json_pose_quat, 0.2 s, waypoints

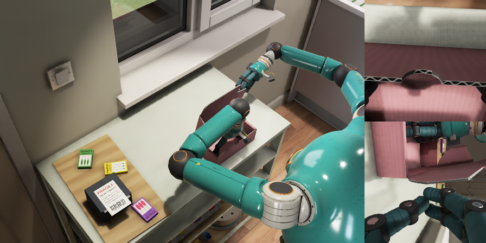R 556 -155 127, -8 93 -37, -3 37 93, 0, tips 0 -4 142, 12 6 144, -12 6 144. L 444 11 18, 10 -1 -100, 1 100 -1, 122, tips 0 70 145, 12 -70 146, -12 -68 147. Base. Camera -142 800 1242, 49 -45 -75, -66 -75 2
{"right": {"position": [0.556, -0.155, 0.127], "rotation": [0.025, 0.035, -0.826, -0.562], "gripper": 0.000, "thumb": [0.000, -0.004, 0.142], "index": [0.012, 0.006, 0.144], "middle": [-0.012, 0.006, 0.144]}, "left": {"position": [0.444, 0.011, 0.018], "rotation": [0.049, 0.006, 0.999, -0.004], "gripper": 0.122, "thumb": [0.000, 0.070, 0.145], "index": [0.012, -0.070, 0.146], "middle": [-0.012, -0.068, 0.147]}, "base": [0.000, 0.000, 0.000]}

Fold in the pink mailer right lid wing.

{"right": {"position": [0.505, -0.137, 0.117], "rotation": [0.021, 0.029, -0.829, -0.559], "gripper": 0.003, "thumb": [0.000, -0.011, 0.145], "index": [0.012, 0.010, 0.146], "middle": [-0.012, 0.010, 0.146]}, "left": {"position": [0.444, 0.015, 0.003], "rotation": [0.048, 0.005, 0.999, 0.008], "gripper": 0.107, "thumb": [0.000, 0.067, 0.147], "index": [0.012, -0.060, 0.149], "middle": [-0.012, -0.067, 0.147]}}
